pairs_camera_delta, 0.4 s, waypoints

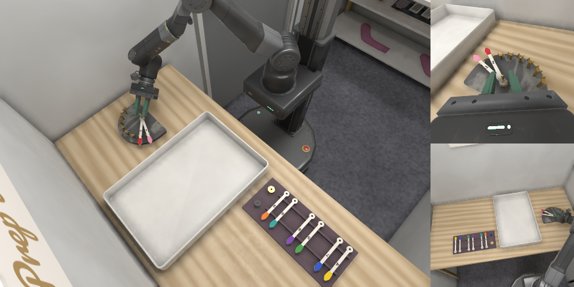R -322 -129 1214, -23 97 12, -94 -25 22, 28. Base. Camera 1864, -7 -49 -87

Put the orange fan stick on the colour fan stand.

position x=+44 y=-3 z=-64 rotation rx=+0.8 ry=+5.0 rz=+2.6 | base forward=+0 left=+0 turn_left=+0.0
